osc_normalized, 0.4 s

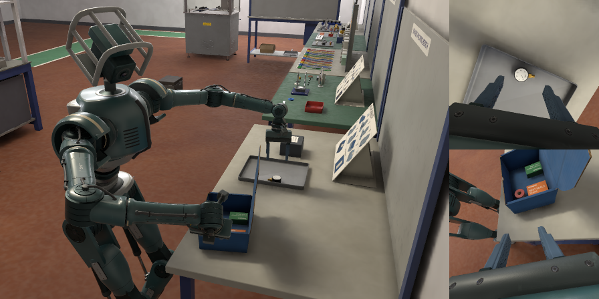R 467 -230 176, -20 63 -75, 98 19 -10, 50. L 545 447 127, 4 -18 -98, -98 -20 -1, 71. Base. Camera 777 -1149 903, -26 87 -42, 96 29 1

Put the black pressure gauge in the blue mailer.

[0.000, 0.000, 0.000, 0.000, 0.000, 0.000, 0.08, -0.019, -0.009, -0.321, -0.002, 0.003, 0.032, -0.52, 0.000, 0.000, 0.000]
